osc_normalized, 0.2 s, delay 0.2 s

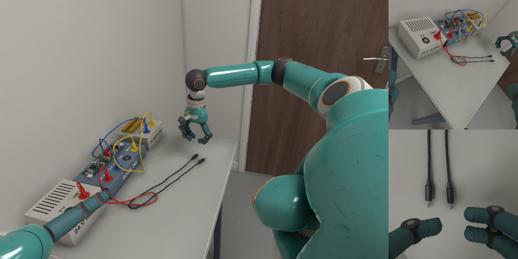R 434 -398 70, 3 1 -100, 93 -35 3, 23, tips 0 -21 130, 12 19 131, -12 19 130. L 460 172 279, 32 -74 -59, -65 -63 43, 126, tips 0 75 145, 12 -74 147, -12 -74 147. Base. Camera 202 327 574, 27 -82 -51, -96 -29 -3

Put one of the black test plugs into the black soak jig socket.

[0.000, 0.000, 0.000, -0.010, 0.009, 0.002, 0.64, 0.000, 0.000, 0.000, 0.000, 0.000, 0.000, 0.000, 0.000, 0.000, 0.000, 0.000, 0.000, 0.000, 0.000, 0.000, -1.00, 0.000, 0.000, 0.000, 0.000, 0.000, 0.000, 0.000, 0.000, 0.000, 0.000, 0.000, 0.000]
